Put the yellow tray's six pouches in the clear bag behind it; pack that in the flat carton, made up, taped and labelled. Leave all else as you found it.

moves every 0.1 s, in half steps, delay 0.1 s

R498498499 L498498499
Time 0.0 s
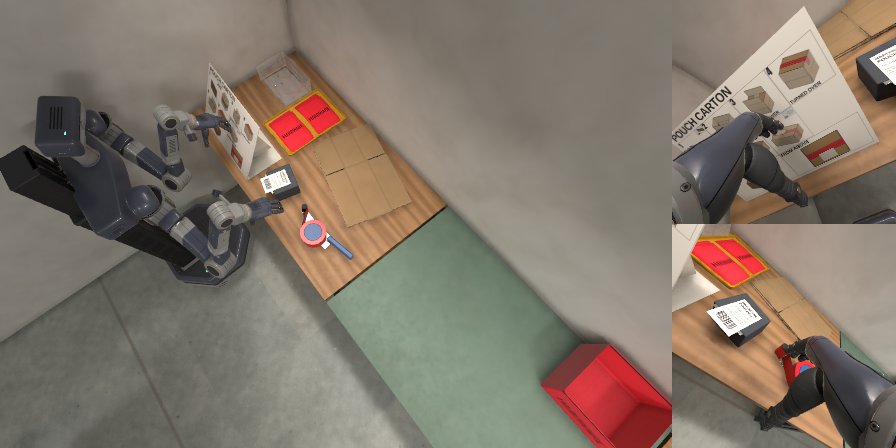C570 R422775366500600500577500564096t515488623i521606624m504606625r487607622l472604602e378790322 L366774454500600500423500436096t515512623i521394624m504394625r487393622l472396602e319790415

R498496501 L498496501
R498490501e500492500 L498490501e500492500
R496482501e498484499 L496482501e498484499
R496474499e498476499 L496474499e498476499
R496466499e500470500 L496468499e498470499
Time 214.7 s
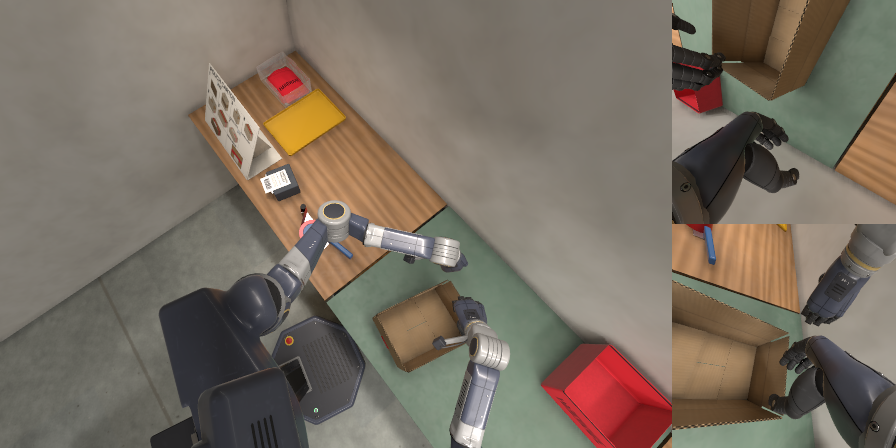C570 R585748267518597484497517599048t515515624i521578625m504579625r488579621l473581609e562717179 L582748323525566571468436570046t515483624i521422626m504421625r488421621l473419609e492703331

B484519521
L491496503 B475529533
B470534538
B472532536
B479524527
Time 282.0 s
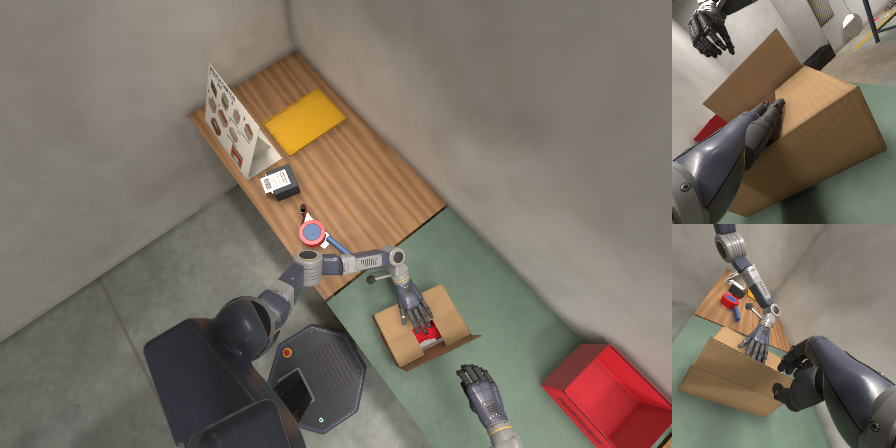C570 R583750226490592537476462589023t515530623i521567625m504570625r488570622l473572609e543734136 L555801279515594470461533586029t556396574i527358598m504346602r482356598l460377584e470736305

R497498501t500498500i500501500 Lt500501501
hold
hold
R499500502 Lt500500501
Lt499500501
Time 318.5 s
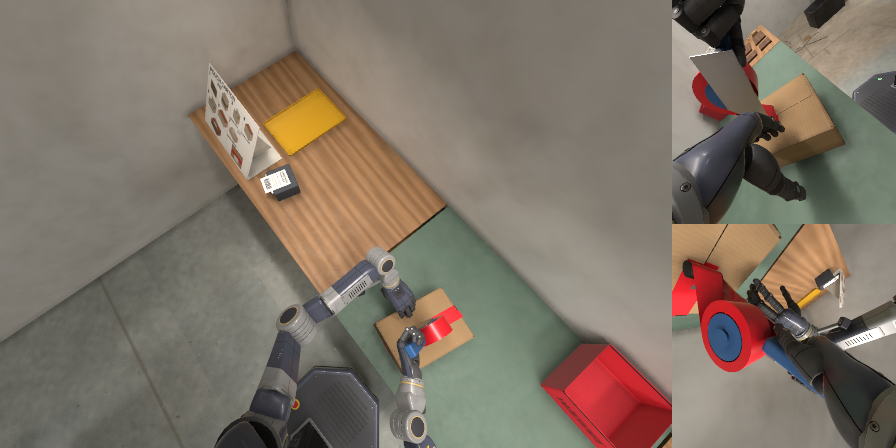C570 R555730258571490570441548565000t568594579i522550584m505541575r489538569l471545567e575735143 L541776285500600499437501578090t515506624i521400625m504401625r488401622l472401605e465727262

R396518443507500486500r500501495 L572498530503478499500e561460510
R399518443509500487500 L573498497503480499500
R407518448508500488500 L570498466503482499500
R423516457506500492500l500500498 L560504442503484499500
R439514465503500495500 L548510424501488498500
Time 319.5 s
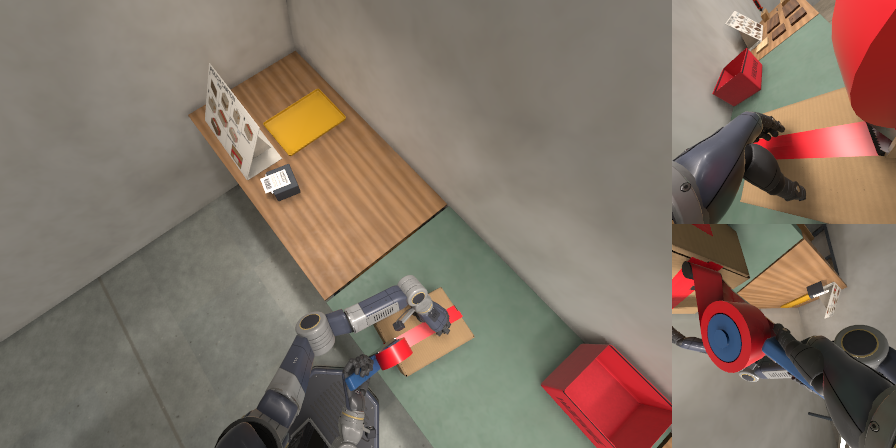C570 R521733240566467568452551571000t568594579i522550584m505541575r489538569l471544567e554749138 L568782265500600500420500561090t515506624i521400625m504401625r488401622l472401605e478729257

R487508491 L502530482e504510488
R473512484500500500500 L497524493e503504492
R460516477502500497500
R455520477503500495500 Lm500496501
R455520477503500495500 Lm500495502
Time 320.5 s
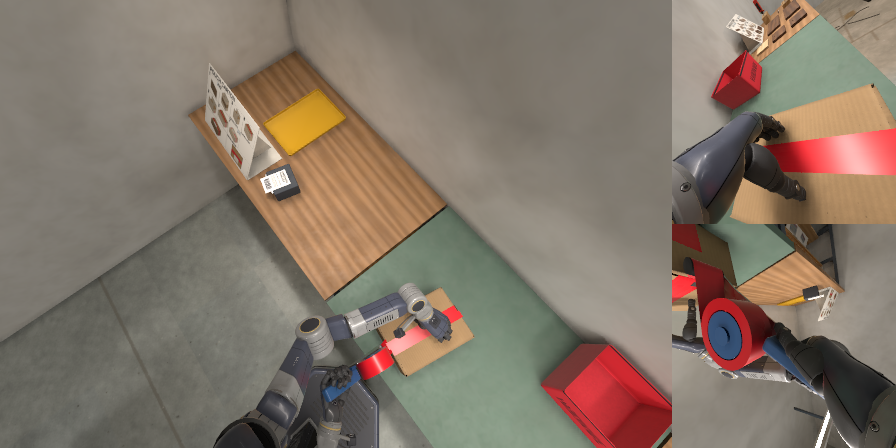C570 R506738232562457565458552574000t568595578i522550583m505541575r489538569l471544567e547752138 L569784261502600500420502560089t515506625i521400625m504404625r488401622l472401605e478731255

Lm500491501
R501500498 Lm499490501
R498508496502500497500 Lt501497500
R496518495505500493500 Lm499490501
R502518497 Lt501498501m499489501
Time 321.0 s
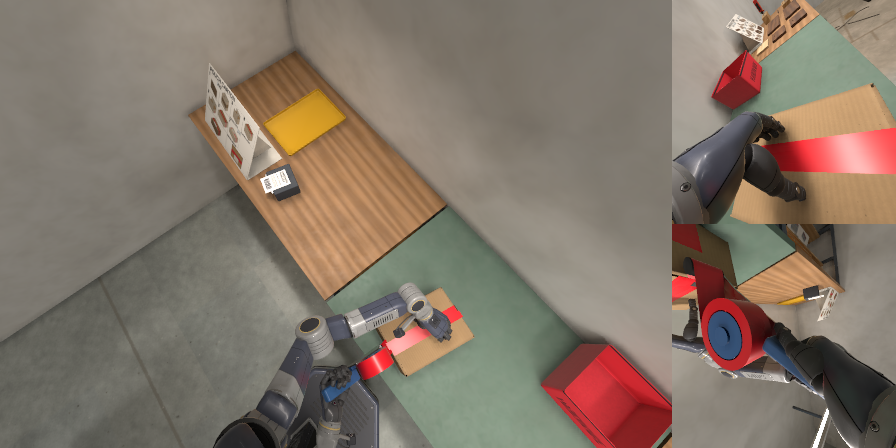C570 R505740232562455565458551575000t568595578i522550583m505541575r489538569l471544567e547752138 L569784262502600500420502560089t515506624i521400625m504403625r488401622l472401605e478731255

R511512502
R522506508
R528502512 Lm499488500
R525500510 Lt502498500
R517498507 Lt502499500m499488500
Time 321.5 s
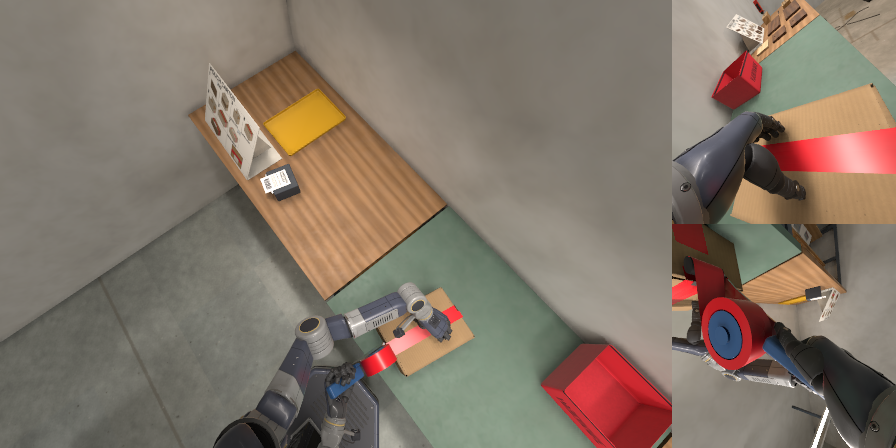C570 R509743234561455565458551575000t568595577i522550583m505541575r489538569l471544567e550750139 L569784262502600500420502560089t515505625i521400625m504402626r488401622l472401605e478731255

hold
hold
hold
R511502502 Lm499489499
R514508505 Lm499490499
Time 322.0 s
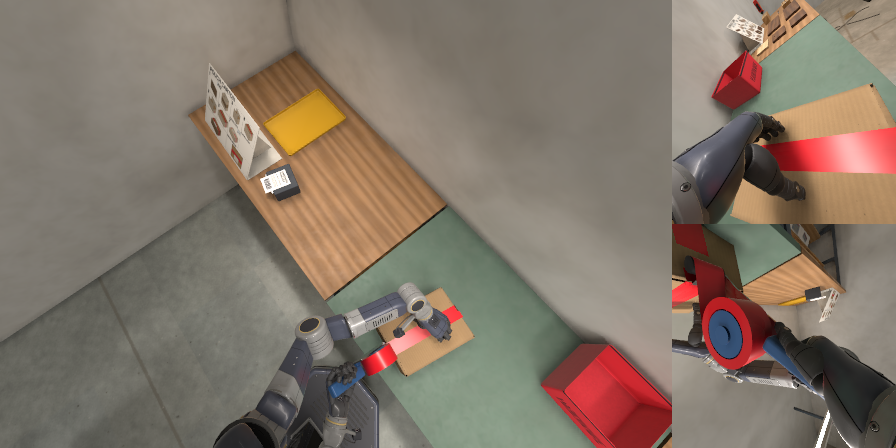C570 R509743234562456565457551575000t568595577i522550583m505541574r489538569l471544567e551750139 L569784262502600500420502560090t514505624i521400625m504400626r488401622l472401605e478731255

R515516506503502495500l500500498
R518522505502502497500i500498496 Li500501500m500495500l500496498
R519520508501502496500 Lt501493502i500503501m501501501l500499500
R520516509501502496500 Lt501489502i500505501m501504501
R522506508501502498500l500500498 Lt501488502i500505501
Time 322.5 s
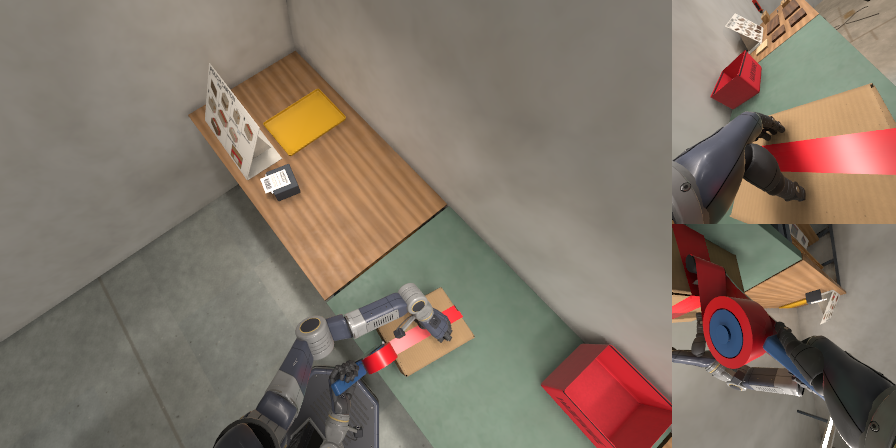C570 R511748235563459566456551574000t568596576i522550583m505541574r489538569l471544567e552750139 L569784261502600500420501561093t514506624i521402626m503395625r488401622l472399604e478731255

R525496510500502500500 Lt501484502i500506501m501505501
R533488515497500505500 Lt501483502i500506501m501506501
R540484520494500508500
R541482518496502509500 Lt501485502
R539484517497502508500 Lt501486502i500505501m500505501
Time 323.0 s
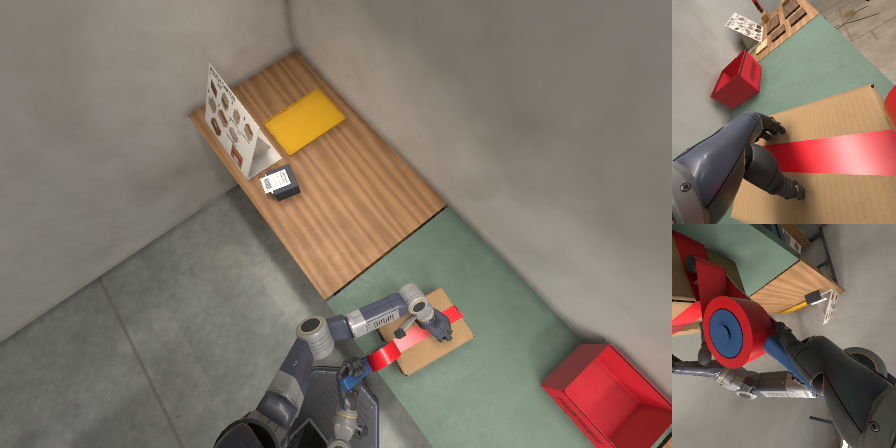C570 R517747238567471568450550571000t568596576i522550583m505541574r489538569l471544567e554749138 L569784261501600500420501560090t514504625i521404626m504395625r488401622l472400605e478731255

R533488515497500505500 Lt501488502i500504501
R525490513499500502500 Lm501504501
Lt501489501i500503500
R511496505 Lt501488501i500504500
Lt501486502i500505501
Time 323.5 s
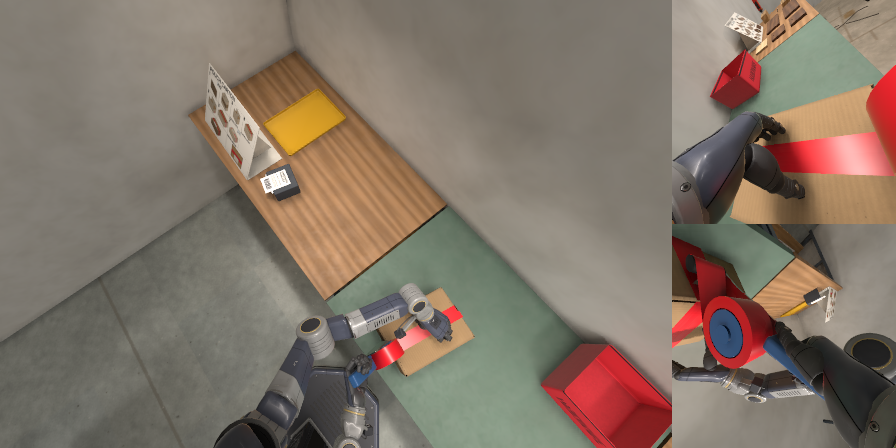C570 R522746240569480569445548568000t568596576i522550583m505541574r489538569l471544567e556748137 L569784261501600500420501560089t514504625i521404626m504396625r488401622l472400605e479731255

Lt501487502i500504501
R508498503503502492500 Lt501491502i500502501
R501504498501502496500 Lt501491501
R490508493499500502500 Lt501488501i500504500m500505501
R476494486499500502500l500500498 Lt501485501i500505500m500506501
R468468483499500502500 L493516500
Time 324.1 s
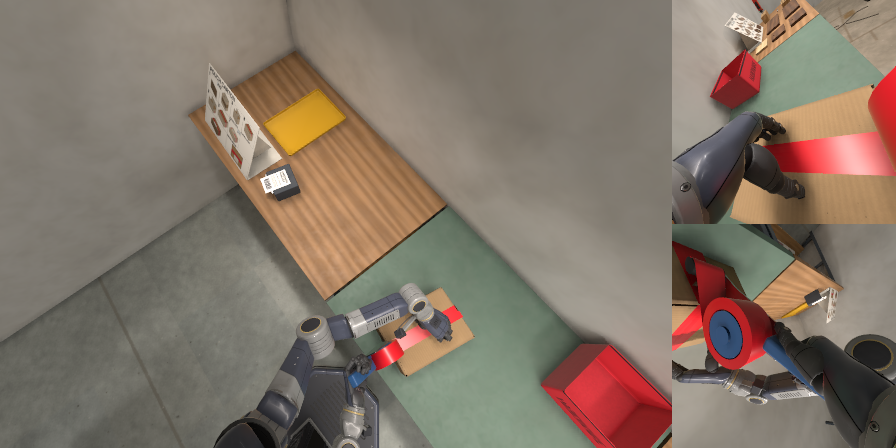C570 R521747240570483569445549568000t568595577i522549583m505541574r489538569l471543567e555749137 L570784261501600500420501560089t514504625i521404626m504396625r488401622l472400605e479731255

R488432492498500506500 L489486509502500501500t501491501i500501500m500502500r500497499l500498499
R515406506495500511500e495496533 L483452525500498500500t501505499i500491498m500497499r500492499l500495497
R527396514493500514500e510484556 L474442555501494496500t500521495i500484496m500491498r500489498l500493496
R529400515493500514500e520472570 L462456580500492493500t500520495i500486496m500492498l499494496
R545418523494500513500 L457464591500492493500l499495497
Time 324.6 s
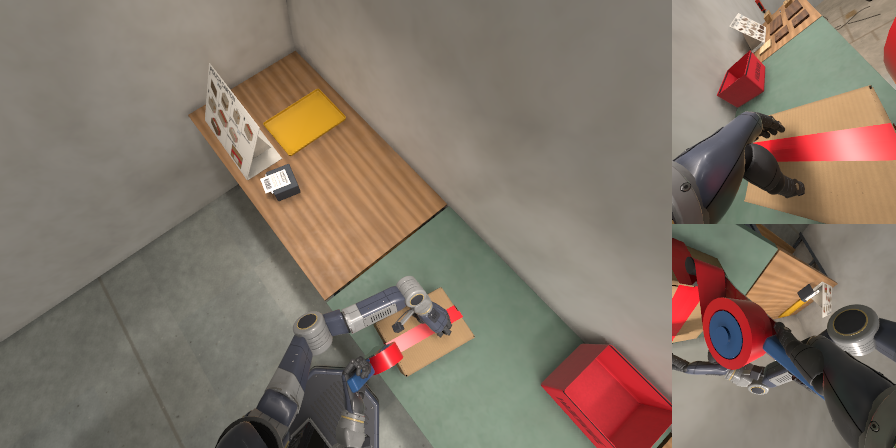C570 R521728240572492569441547566000t568595577i522549583m505541574r489538569l472543566e552749144 L566777268502600500419501559094t515505624i521398624m504394624r488393621l473397603e475729258

R567438534494500513500 L455468593500492493500l499496498
R584454541494500515500 L458470593500492493500l500498498
R590462542494500515500l500500498 L459470591500492493500l500498499
R588468538493500514500r499501495 L460466587503492492500l500499499e491464528
R579474533493500514500 L457460580503492492500t500501500i500499500m500499500r500499499
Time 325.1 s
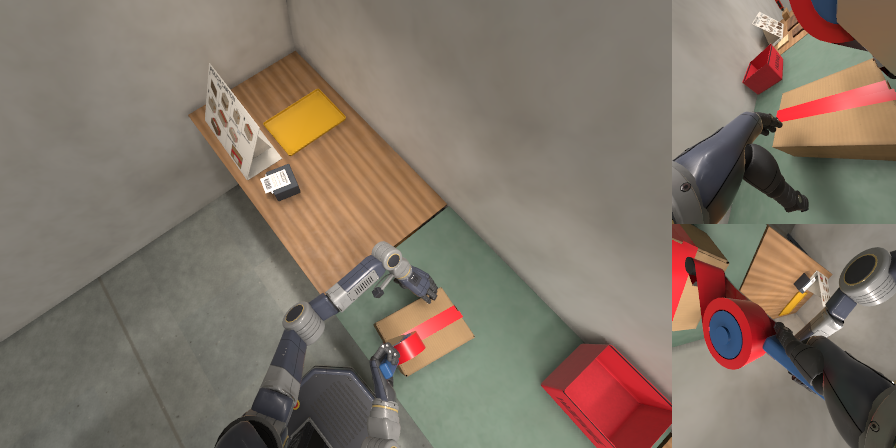C570 R540713250572507569435542563000t569595577i522549583m505541574r489538569l472543566e562739155 L555768295509600500415508552096t515516621i521390622m504390623r488389620l472394601e470724264

R555486519494508520500 L453452565501492491500l500498498
R532498503494518527500 L452444545501490491500t500502499i500498499m500498499r500498499
R512502496496526534500 L451434525502488489500l499495497
R505500496496532538500 L452426513502486487500t500502498i500497498m500497498r500497499l499494496
R503500495494534540500 L450422502501486488500t500502499r500498499l499494496e448508498
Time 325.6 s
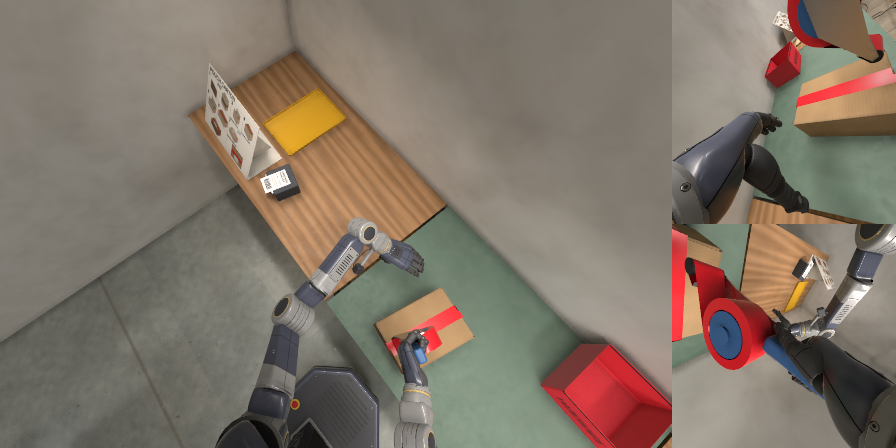C570 R554711255575528560434530569000t569595577i522549583m505540574r488538568l472543566e566734160 L543754311518598503412515544096t515518620i521389621m504388622r488388619l473394601e462719268

R503502495494536540500 L452418496501486488500t500503498i500497498m500497498r500497498l500496497e449506496
R505504493494536540500 L453418494502486487500e455506495
R505502493494534540500 L451418493500486486500t500503498i500498498m500497498r500497498l500498498e460504494
R505504493495534543500 L450416492499486487500t500502499e465500495
R504504491495536543500 L451416493501486488500t500502499i500497499m500497499r500498498l500497498e468496497
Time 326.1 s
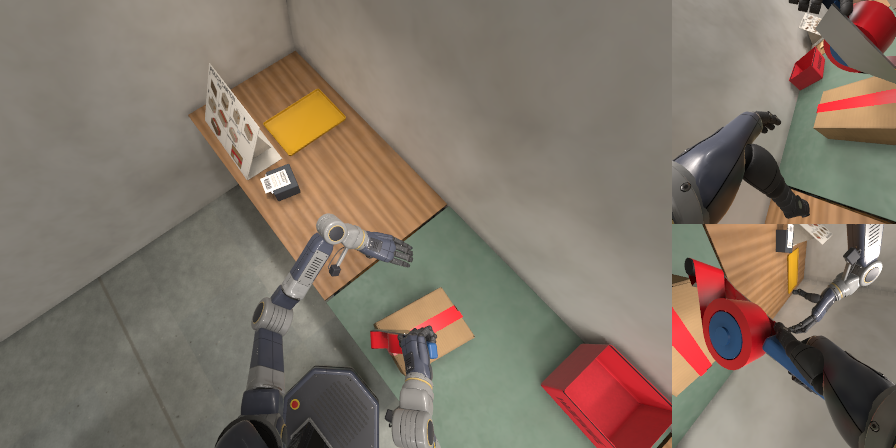C570 R555714253573560532452512587000t569595578i522549583m505540574r488538568l472543566e561731170 L530732312530595508409526532096t515521618i521385619m504385620r488384616l472387596e448722266

R502506489494536540500 L451418493501486488500t500502499i500498499e470494498
R502506489494534540500l500500498 L451418493500486486500t499503498i500497498m500498498r500498498l499496496e471490500
R504508488495534543500 L450416495500488486500t500502498
R504510488495534543500i500498496 L455422495501488488500
R505510489495534543500 L473454494
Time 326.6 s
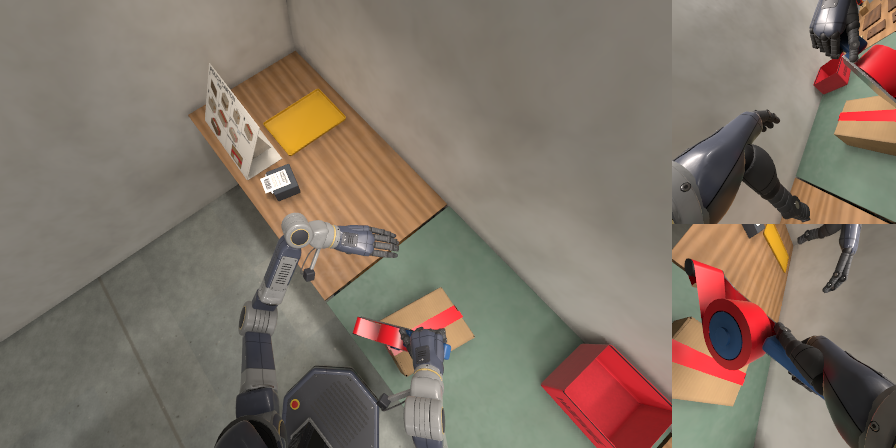C570 R556717251551586506481504598000t569595578i522549583m505540574r488538568l472543566e557728175 L516708312541590513410538520096t515525616i521382616m504381617r488381614l472385593e439720265

R506510487495534543500 L492484494501498498500l500500501
R506510487496534541500 Ll500499500
R506510487496536541500
R506510485495536543500
R504512483495534543500
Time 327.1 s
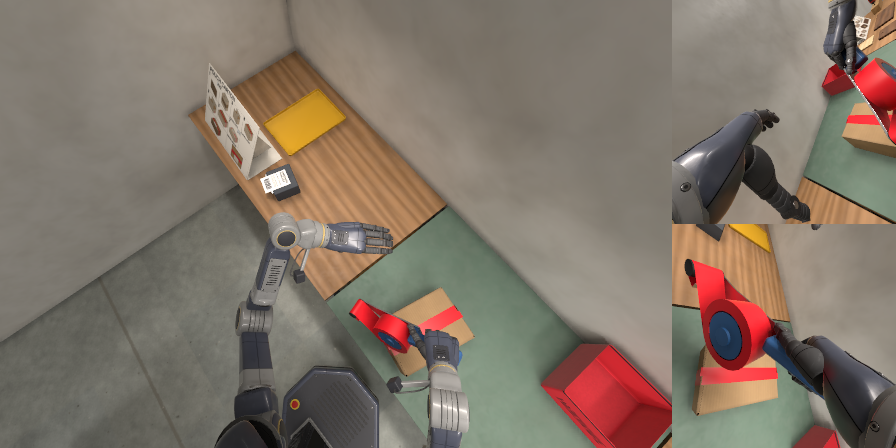C570 R556722248513599491513507599000t569595578i522549583m505540574r488538568l472543566e553728177 L513702312543589515410540517096t515525615i521381616m504381617r488381614l471383593e437719266

R506512485496534541500
R506514485496534541500
R506514485496534541500
R506514485496534541500
R507514483496534541500
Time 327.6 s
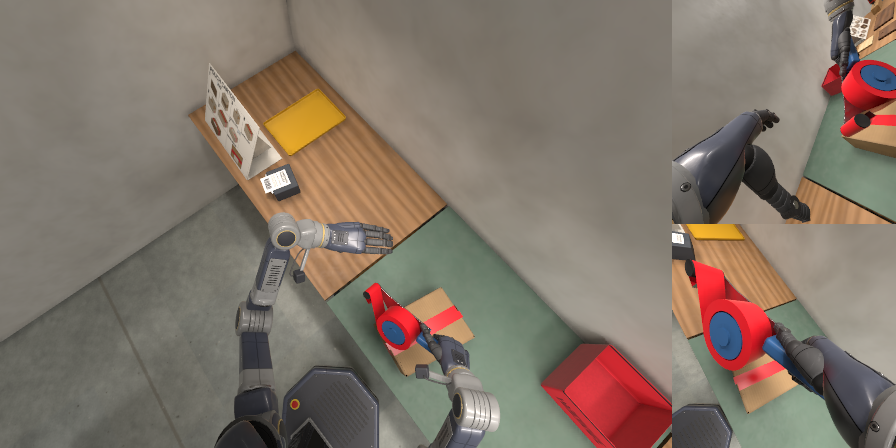C570 R556726244471595488539523589000t568595578i522549583m505540574r488538568l472543566e551730177 L513702312543589515410540517096t515525615i521381616m504381617r488381614l471383593e437719266

R507514483496532538500
R504506488499520523500
R499500494502506508500
hold
R499496497
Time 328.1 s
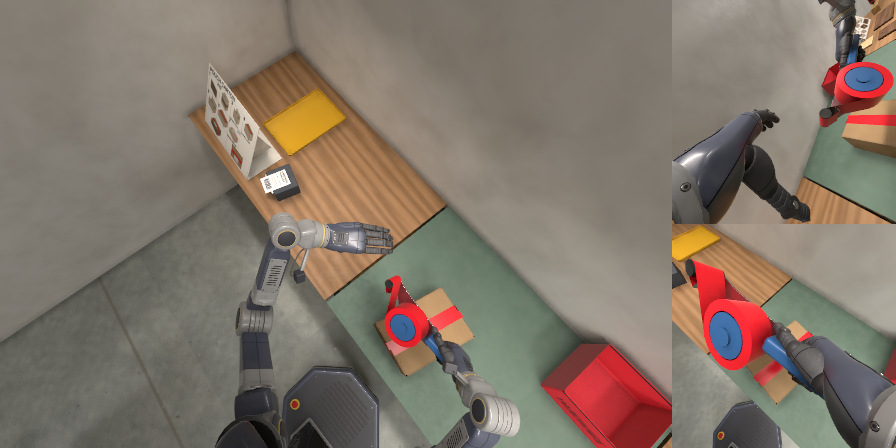C570 R556729242446584495550538578000t568595578i522549583m505540574r488538568l472543566e549733175 L513702311543589515410540517096t515525615i521381616m504381617r488381614l471383593e437719266

hold
hold
R502496497
R502496497 L500496493
hold
hold
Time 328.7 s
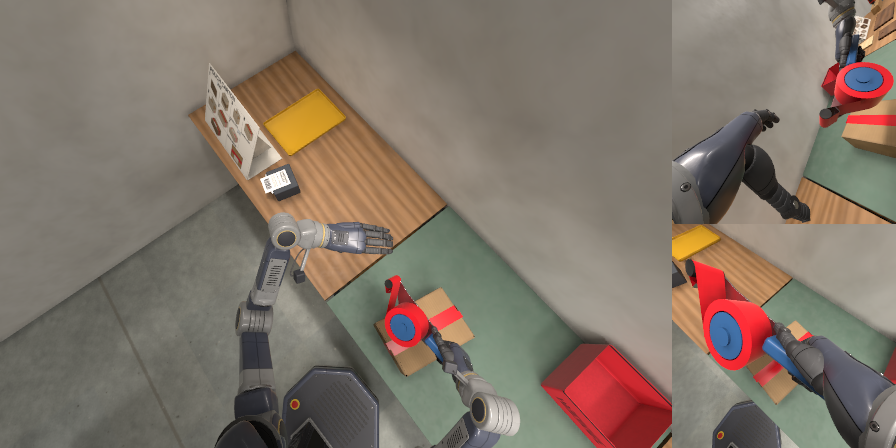C570 R556729242446584494550538578000t568595578i522549583m505540574r488538568l472543566e549732175 L513702311543589515410540517096t515525615i521381616m504381617r488381614l471383593e437719266

L499498497
hold
R503502492502508511500
R505510486501522527500
R505510486500524529500
R501504491501512516500
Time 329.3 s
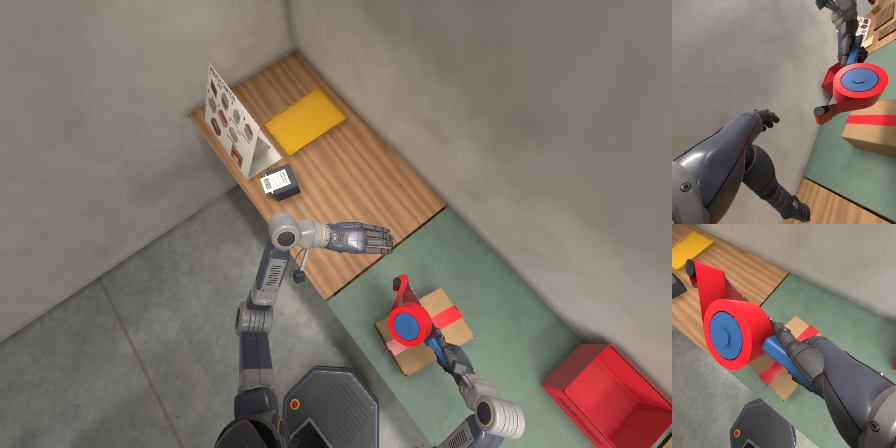C570 R556731241436577500553545572000t568595578i522549583m505540574r488538568l472543566e548734174 L513702311543589515410540517096t515525615i521381616m504381617r488381614l471383593e437719266

hold
hold
hold
hold
L516502463503480495500
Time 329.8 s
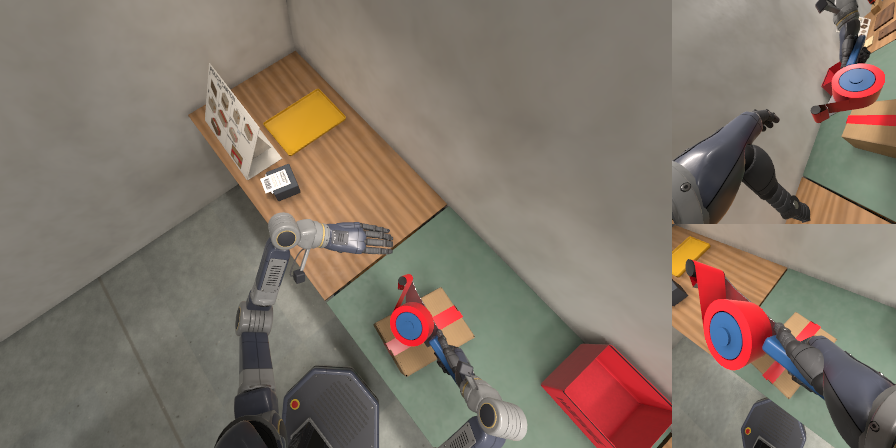C570 R556731241433574501553547570000t568595578i522549583m505540574r488538568l472543566e547735173 L513702311543589515410540517096t515525615i521381616m504381617r488381614l471383593e437719266

L535508427510460490500
L542508410512452486500
L542506407513452485500t500503499i500498499m500498499r500498498l500499499
R501496496 L540510403512458486500
L538512400506466487500t500503498i500497498m500497498r500497498l500498498
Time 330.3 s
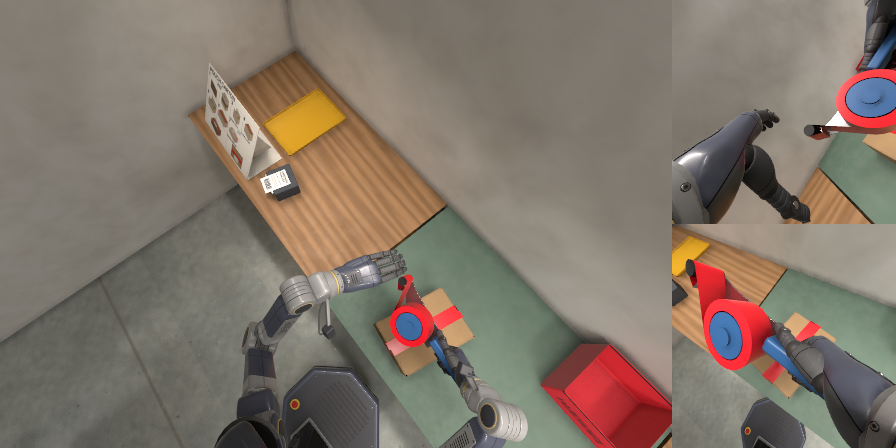C570 R556731240433574501553547570000t568595578i522549583m505540574r488538568l472543566e547735173 L522705293542582539414550487096t515526615i521380615m504380616r488380613l471383592e438735252

L534514397504474488500t500504498i500497497m500496497r500496498l499497497e535546442
L533516396502478489500t500502498i500498498m500498498r500497499l500498497
L529518398502480489500t500505496i500496496m500495496r500495496l499496495
L528520403501480491500t500502498i500498498m500498498r500498498l500497497
L527524429502484494500t500503497i500497497m500497497r500497497l499496496
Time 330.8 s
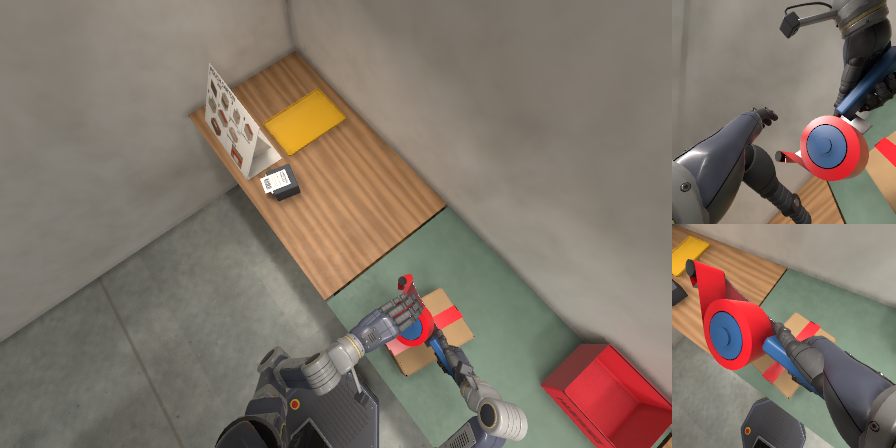C570 R556731240433574501553547570000t568595578i522549583m505540574r488538568l472543566e547735173 L532709265540576550426560469096t515532611i521376612m504375612r488374609l471381590e448750233

L525530467502490497500l499497496
L525538495
L526542511
L526544515
L526544515t500499501m500500501r500502501l501502502
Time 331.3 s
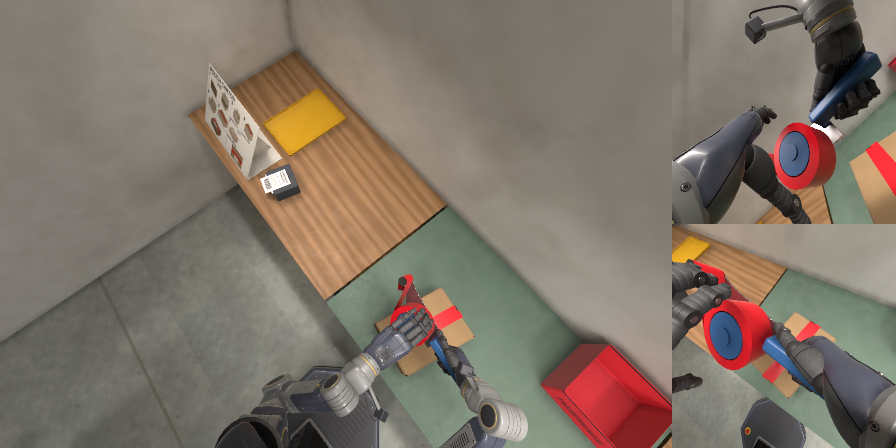C570 R556731240433574501553547570000t568595578i522549583m505540574r488538568l472543566e547735173 L539719260539575553429561465096t515534609i521374609m504373610r487372607l471380589e451755214

L519530508t500495504i500503503m500504504r500505504l501506506
L506512502
Lt500496504i500504504m500505504r500504504l500505505
L497498498t500498502i500505504m500505504r500504504l500505504
Lt500498501i500505504m500505504r500505504l500505504
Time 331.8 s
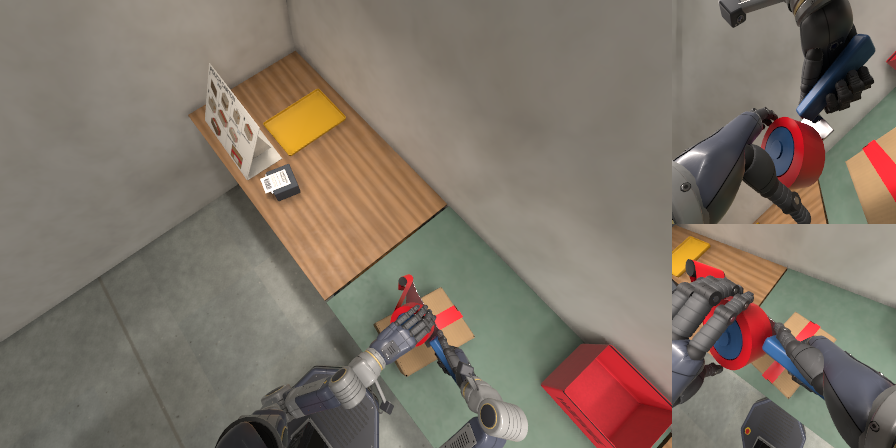C570 R556731240433574501553547570000t568595578i522549583m505540574r488538568l472543566e547735173 L543725262539575553429561465096t515529613i521377613m504378615r488377612l472387596e451756207

Lt500498501i500506504m500505504r500506504l500504503
Lt500496502i500505503m500505503r500506504l500504503
Lt500495503i500505503m500505503r500506504l500507505
Lt500495503i500504503m500505503r500506503
Lt500496503i500499499m500505503r500506503l500505503
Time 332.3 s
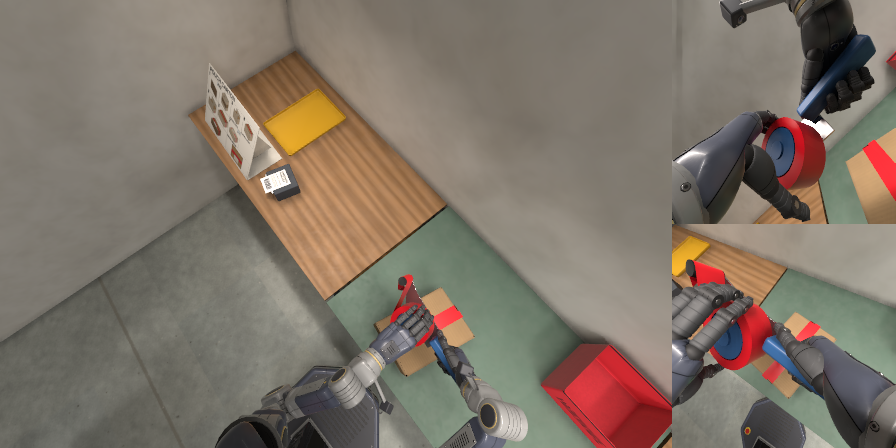C570 R556731240433574501553547570000t568595578i522549583m505540574r488538568l472543566e547735173 L543725262539575553429561465096t515523616i521384618m504385620r488386618l472395602e451756207

Lt500496503m500505503r500506503
Rl500500498 Lt500496503m500505503
Lt500496502m501500500r500504501
Lt500494503i500498499m500499499r500505501
Lt500494503m500499499r500506500
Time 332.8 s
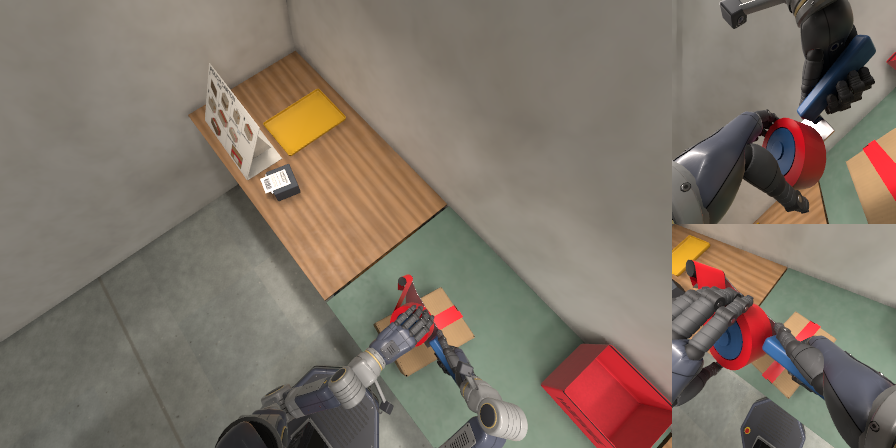C570 R556731240433574501553547570000t568595578i522549583m505540574r488538568l472543566e547735173 L543725262539575553429561465096t515517621i521383617m504389623r488394621l472398604e451756207

Lr500501500l500497498
Lt500495502
Lt500489503i500504502m500504501r500495499l500495497
Lt501471505i499512505m500509502l500497498
Lt502456502i499520506m500514502
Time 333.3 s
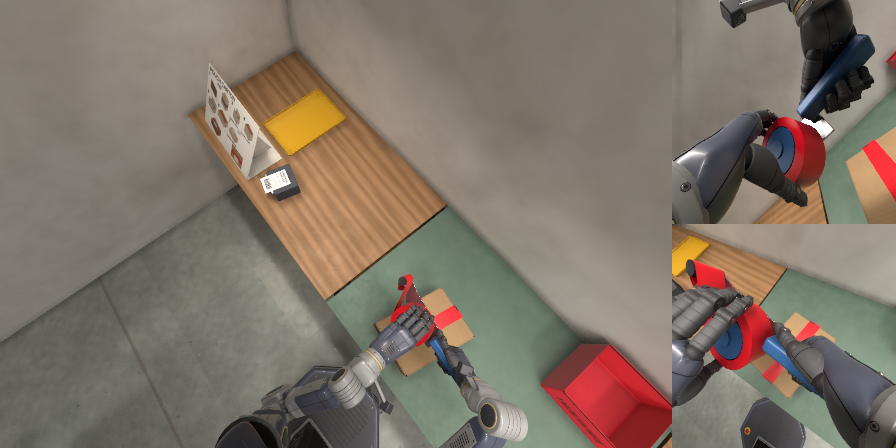C570 R556731240433574501554547570000t568595578i522549583m505540574r488538568l472543566e547735173 L543725262539575553429561465096t515510624i521383617m504388623r487392620l472394601e451756207

Lt502457501i499519506m500517502r500505501
Lt502462500i499519505m500519502l500501500
Li499518505m500520502
Lt502463500r501503501
Lr501498500
hold
R497500498500500500500i500499496r500501496 Lt501462500i499516505r500505501
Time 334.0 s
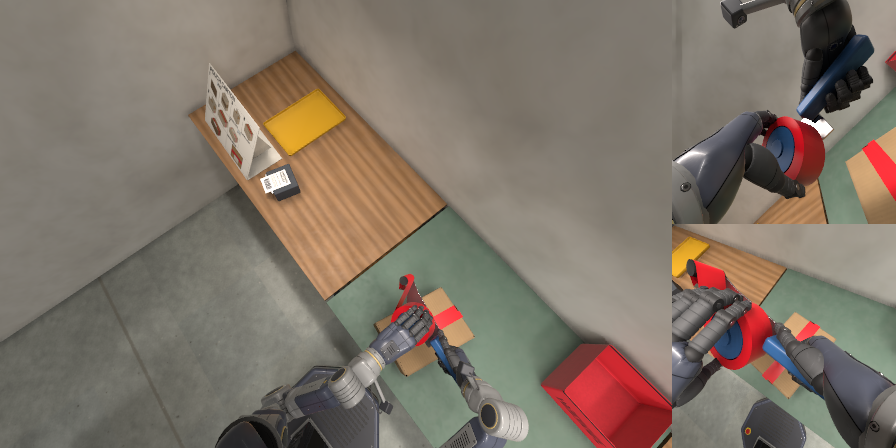C570 R556731240433574502554547570000t568595578i522549583m505540574r488537568l472542566e547735173 L543725262539575553429561465096t515503625i521387618m504388623r487391620l472395601e451756207

Ri500502499m500504502r500504504l500502502
Ri500506503m500513513r500512514l499506507
Ri500508505m500516516r500514517l499508509
Ri500508504m500514514r500515515l499507507
R496500495t497500502i500506502m500506507l500504504
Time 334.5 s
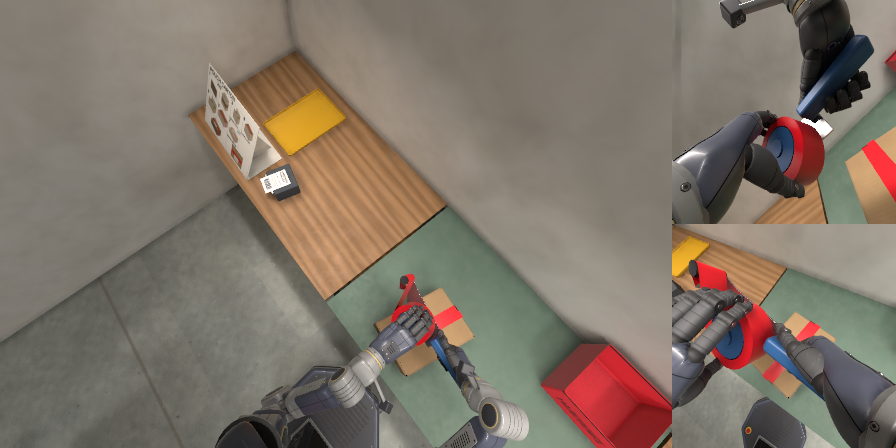C570 R556731241433574501553547570000t566596579i522555588m505553588r488549583l471549574e547735173 L543725262539575553429561466096t514503625i521388619m503387623r487392620l472395601e451756207

Rt497500502i501509508m500510510r500511511l499507509
Rt497500502i502532517m500521517r499518516l498518516
Ri503534515
Ri502522508r499512507
Ri500500501m500510504r499509504 Lt503463500m501521502r501504501
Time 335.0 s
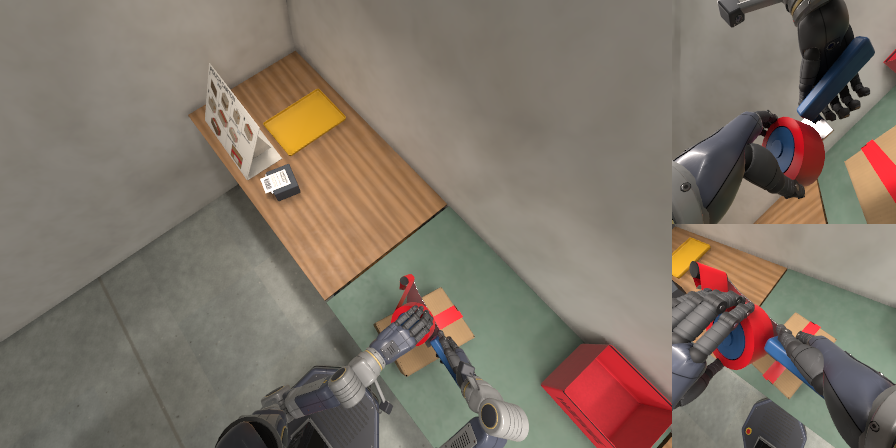C570 R556731241433574502554547570000t564596580i524588606m505576608r487571603l469567591e547735173 L543725262539576553428561466096t514503625i522387618m503388623r487392620l472395601e451756207

Ri499491499
R501496496 Lr501499500
R513482495e519488504
R529468496t500499501e540476506 Li497516504r501504502
R550464508t501500500e547462516 Lt501463500r501506502
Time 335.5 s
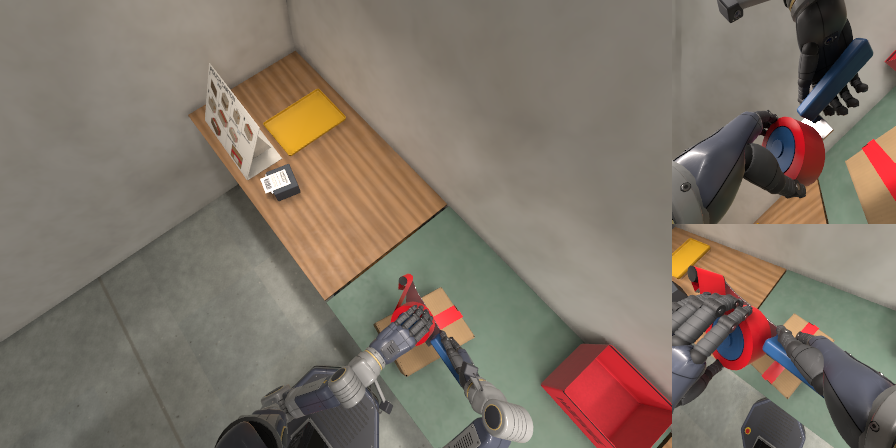C570 R558728240433574502554547570000t563596581i524581605m505584611r487578606l469569591e549734174 L543725262539575553429561465096t516503625i522387618m503388623r487391620l472395601e451756207

R566464521t501500499
R571462524t501500499 Lt500463500r501501500
R569462523
R566462524 Lt499463500r501502501
R559466521501500498500 Lm502521502r501505501
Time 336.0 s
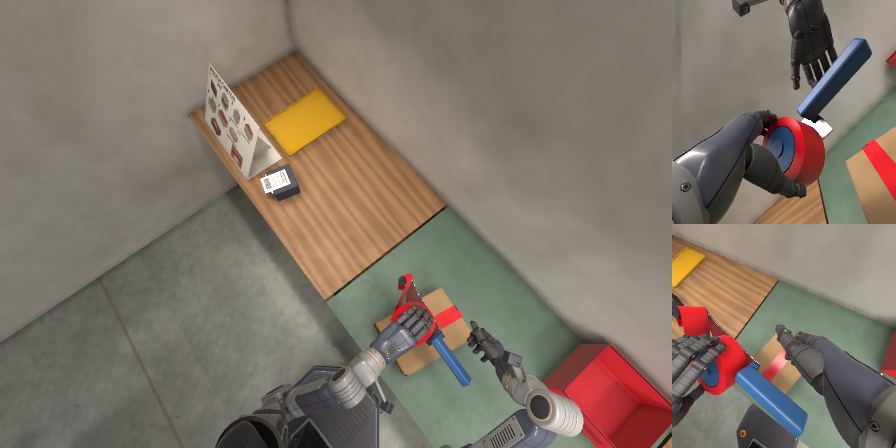C570 R577718247433574501553547570000t564596580i524581605m505584611r487578606l469569591e561720179 L543725262538575553429561465096t516503625i522387618m503388623r487392620l472395601e451756208

R532480510
R507494500 Lt498464500r501503501
Lr501505502
hold
Lr501503501
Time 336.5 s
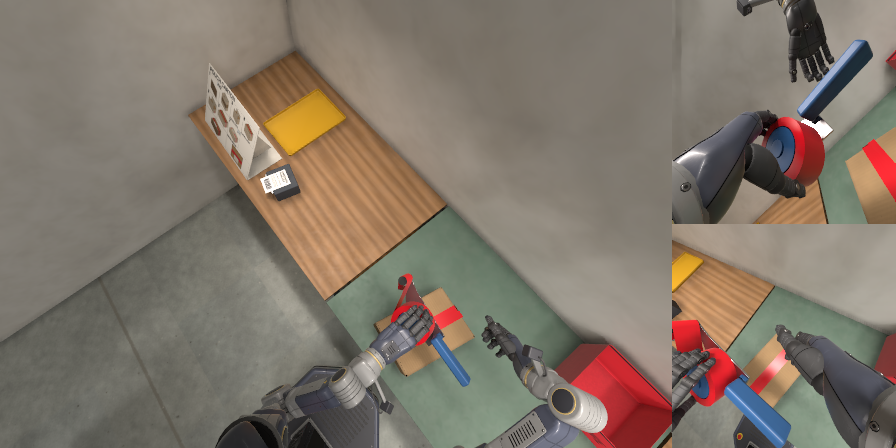C570 R583715249433574501553547570000t564595580i524581605m505584611r487578606l469569591e566712181 L543725262538575553429561465096t515503625i522387618m503388623r487392621l472395601e451756207

Lr501500500
R497500498
R496500499 Lm502522502r501502500
hold
Lr501504501
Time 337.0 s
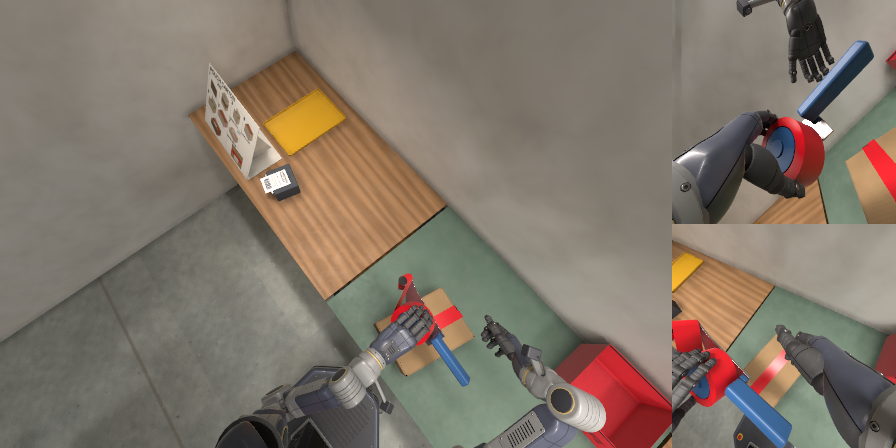C570 R583715249433574501554547570000t564595580i524581605m505584611r487578606l469569591e566712181 L543725262538575553429561465096t515503625i522387618m503388623r487391620l472395601e451756207

Lr501507502
L497496498
L477500523498498503500i497516504r501505502
L449504557493496507500
L431506576489494509500m503522502r501502501
L426506580489492512500t499464500r501500500e480490561
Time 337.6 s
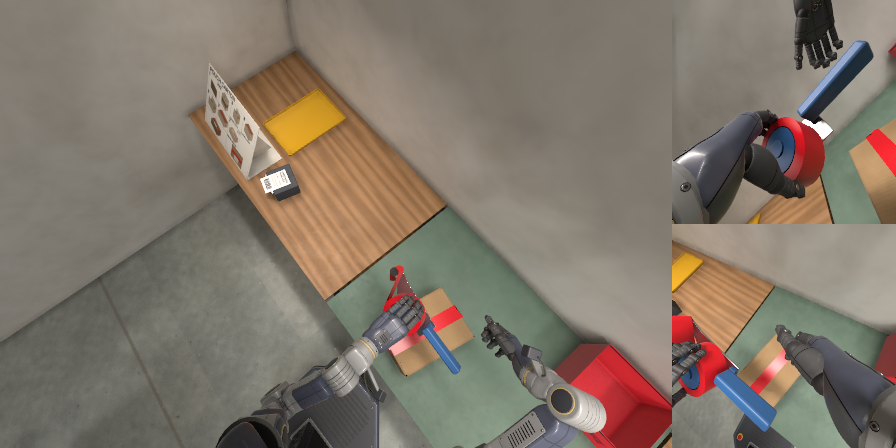C570 R583715249433574501554547570000t564595580i524581605m505584611r487578606l469569591e566712181 L536726271534579551427557461096t515503625i522387618m503388623r487392621l472395601e451756209

L428506579488492514500e471484570
L428506579488492514500e471482567
L430506578489492512500r501502500e470480562
L431506576489492512500e468478561
L431504576489492512500t500465500i496517505r501504501e468474558
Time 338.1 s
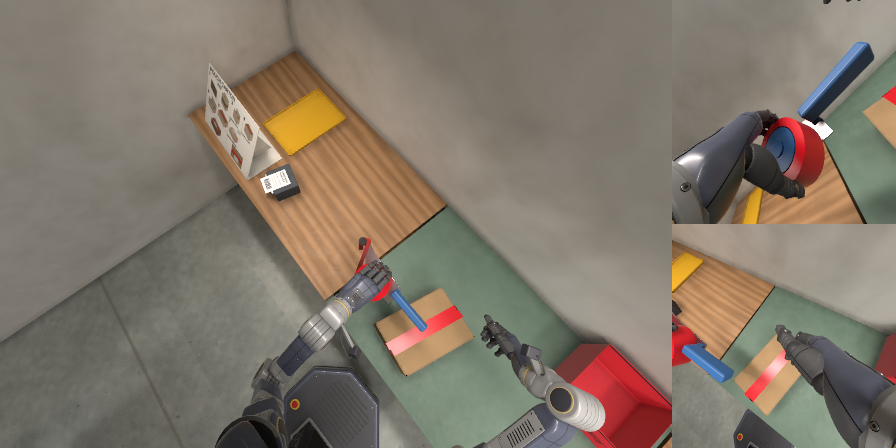C570 R583715249433574501554547570000t564595580i524581605m505584611r487578606l469569591e566712181 L516729294520588544424542450096t514503625i522386618m503388623r487391621l472395601e444752225

L430504578489492512500r501506502e469470556
L430506578489492512500e470468554
L432506577489494512500r501504501e472466551
L432506577489494512500r501501500e473462550
L432504577490492510500e474460548
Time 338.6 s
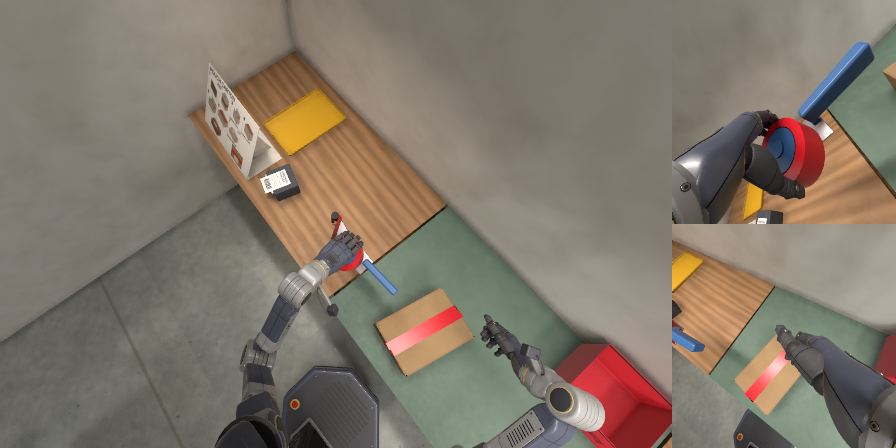C570 R583715249433574501554547570000t564595580i524581605m505584611r487578606l469569591e566712181 L496733316506594534423527442096t514504625i522387618m503388623r487392621l472395601e435743240

L431506576490492510500t501464500r501503501
L430506578489492512500r501505501
L431504576489492512500
L433504576491492513500i495517504r501503501
L440514570491494513500r502504501
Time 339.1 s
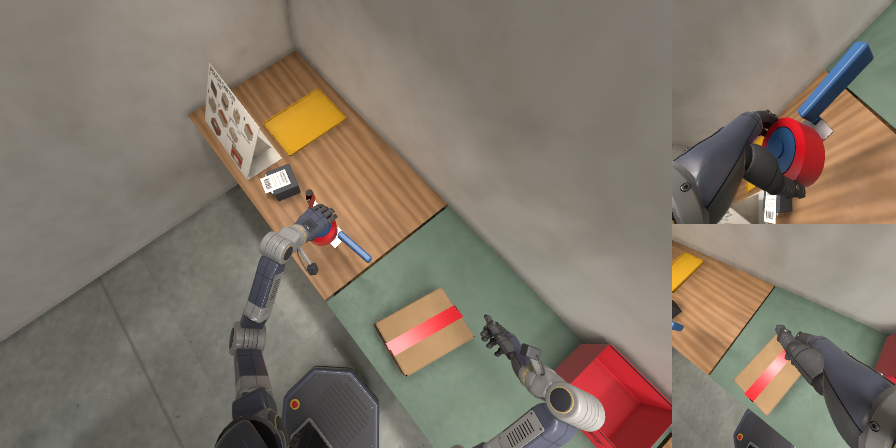C570 R583715249433574501554547570000t564595580i524581605m505584611r487578606l469569591e566712181 L476736339493597523426510434096t515503625i522386618m503388623r487393621l472395601e430732253

L445524562490494510500
L457540548494494508500
L471558531e502496504
L483578515501500503500
L492592502
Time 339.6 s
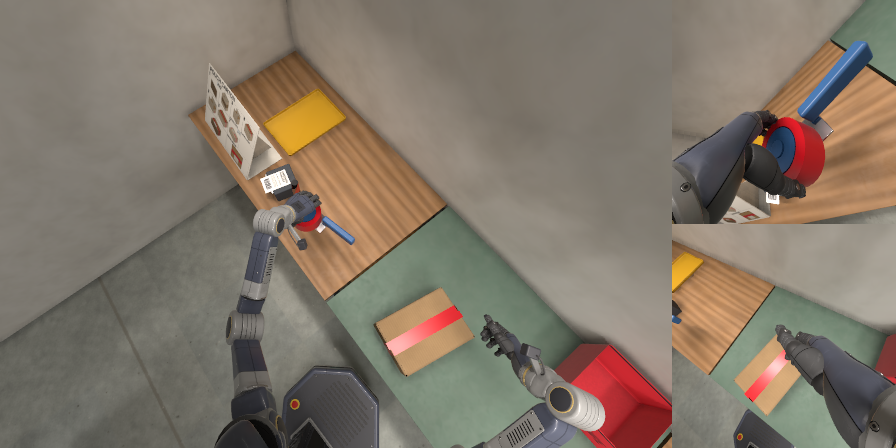C570 R583715249433574501554547570000t564595580i524581605m505584611r487578606l469569591e566712181 L464748353485598516428500431096t516503625i520388618m504388623r487392621l472395601e430724260

L499602497t498465500i497515504m503523502
L501604496
L503602495
L503602495
L502602494
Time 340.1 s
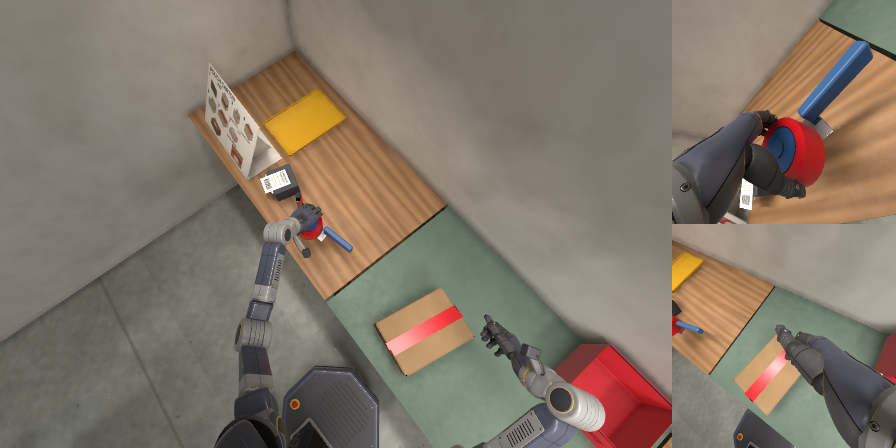C570 R583715249433574501554547570000t564595580i524581605m505584611r487578606l469569591e566712181 L463778354484597516428499431096t515503625i521388618m504388623r487392621l472395601e434732254

L501600496e519506501
L501588496
L501568496
L501544496
L501524496
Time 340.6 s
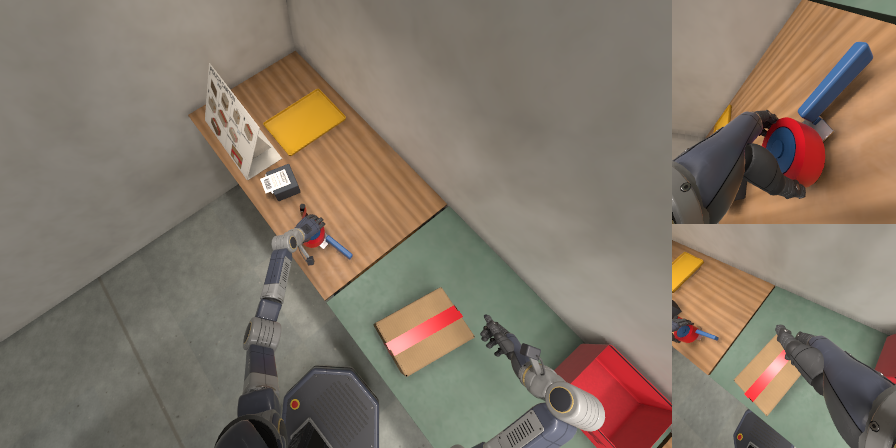C570 R583715249433574501554547570000t564595580i524581605m505584611r487578606l469569591e566712181 L463803353484597516428499431096t515503625i521387618m504388623r487392621l472395601e439734254

L502508497
hold
hold
hold
R503512485517520497500 Lt498466500r501505502
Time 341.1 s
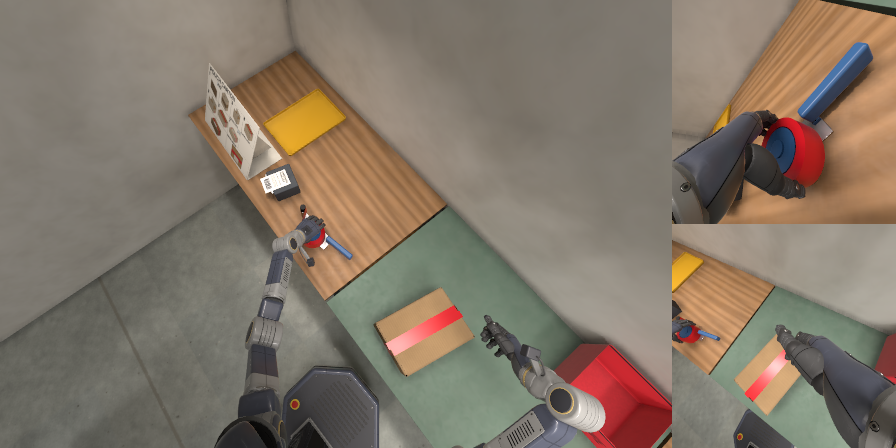C570 R583715249433574501554547570000t564595580i524581605m505584611r487578606l469569591e566712181 L463805354485597517428501431096t515503625i521387618m504388623r487392621l472395601e441733255

R505526472535540495500 Lt498471501i498514504m502518502r501504501
R503532463543548493500 Lt499488502i499506502m501508502r500502501
R501530464543548493500 L499498494t501500500i500499500m500499500r500499499
R499534466543550493500 L499462494t500502500i500498499m500498499r501498499l500498499
R498536467544550492500 L501418496t500499500i500501500m501500500r501500500l500499500
